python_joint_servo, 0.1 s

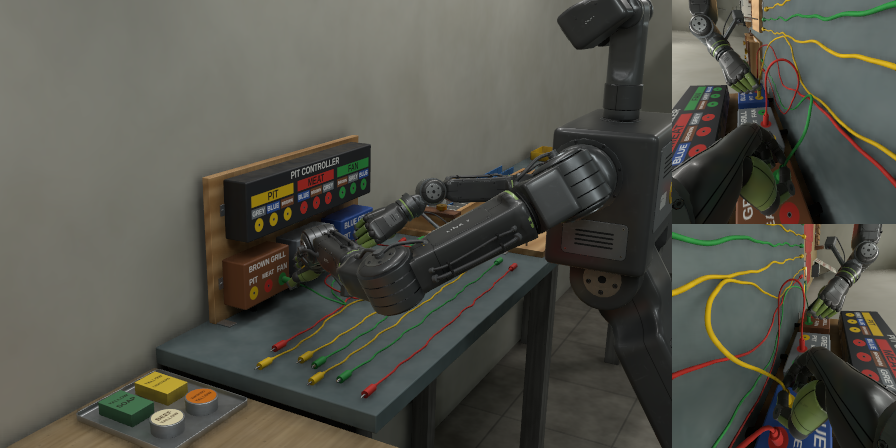R joints 52 39 -61 84 75 -33 -78, 630 -140 59, 74 0 -67, 0 100 0, 0, tips 18 36 107, 18 56 108, 7 44 74, -10 40 66, -21 39 60. L joints 55 40 -66 83 76 -30 -75, 632 135 59, 74 0 -67, 0 100 0, 0, tips 18 -36 107, 19 -56 108, 6 -44 74, -10 -40 66, -21 -39 59. Torso joints 469. Base. Camera -276 1438 653, 50 -82 -28, -85 -52 0
right.servo_j([0.902, 0.683, -1.056, 1.459, 1.301, -0.573, -1.353])
right.gripper.move(0.000)
right.move_thumb(0.018, 0.036, 0.107)
right.move_index(0.018, 0.056, 0.108)
right.move_middle(0.007, 0.044, 0.074)
right.move_ring(-0.010, 0.040, 0.066)
right.move_little(-0.021, 0.039, 0.060)
left.servo_j([0.964, 0.692, -1.153, 1.450, 1.321, -0.527, -1.310])
left.gripper.move(0.000)
left.move_thumb(0.018, -0.036, 0.107)
left.move_index(0.019, -0.056, 0.108)
left.move_middle(0.006, -0.044, 0.074)
left.move_ring(-0.010, -0.040, 0.066)
left.move_little(-0.021, -0.039, 0.059)
torso.move(0.469)
base.move(0.000, 0.000, 0.000)

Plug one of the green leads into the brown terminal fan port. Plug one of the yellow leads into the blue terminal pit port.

right.servo_j([0.908, 0.674, -1.057, 1.448, 1.302, -0.576, -1.355])
right.move_thumb(0.018, 0.034, 0.106)
right.move_index(0.019, 0.052, 0.108)
right.move_middle(0.006, 0.044, 0.074)
left.servo_j([0.968, 0.680, -1.153, 1.436, 1.323, -0.529, -1.314])
left.move_thumb(0.018, -0.033, 0.106)
left.move_index(0.019, -0.053, 0.108)
